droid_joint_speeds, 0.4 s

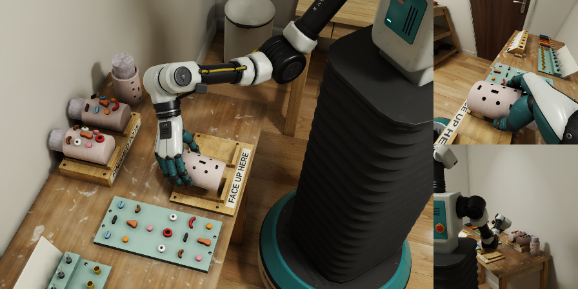R joints 32 4 78 46 -94 -26, 526 -112 91, -31 33 -89, 72 69 0, 69, tips 14 6 124, 21 89 126, 4 90 125, -13 88 122, -28 89 109. Torso joints 418. Base. Camera 857 549 1107, -32 -53 -78, -86 51 1

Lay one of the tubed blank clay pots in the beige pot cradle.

[0.04, 0.04, -0.21, 0.15, 0.05, -0.08, 0.44, 0.002, 0.002, 0.000, 0.000, 0.000, 0.000, 0.000, 0.000, 0.000, 0.000, 0.000, 0.000, 0.000, 0.000, 0.000, 0.000, 0.000, 0.000, 0.000]
